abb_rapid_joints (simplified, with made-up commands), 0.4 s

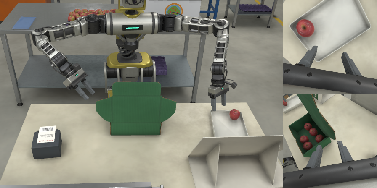R joints 80 69 -81 98 113 -52 -39, 517 -245 226, 38 61 -70, 85 -53 0, 42. L joints 102 63 -123 89 83 -60 61, 495 421 102, 21 13 -97, 53 -85 0, 67. Torso joints 416. Base. Camera 1730 -169 1062, -81 12 -57, 12 99 3
T_ROB_R: MoveAbsJ [80.3,68.7,-81.0,97.6,113.3,-51.7,-38.8], v10, fine, tool0;
T_ROB_R: g_MoveTo 42.3;
T_ROB_L: MoveAbsJ [102.3,63.4,-123.2,89.1,83.0,-60.2,60.8], v10, fine, tool0;
T_ROB_L: g_MoveTo 66.8;
Set_torso [415.6];
Set_base [0.0,0.0,0.0];

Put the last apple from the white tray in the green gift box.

T_ROB_R: MoveAbsJ [80.2,68.7,-81.0,97.5,113.3,-51.7,-38.9], v10, fine, tool0;
T_ROB_L: MoveAbsJ [98.6,67.9,-120.2,75.7,89.5,-59.4,42.3], v300, fine, tool0;
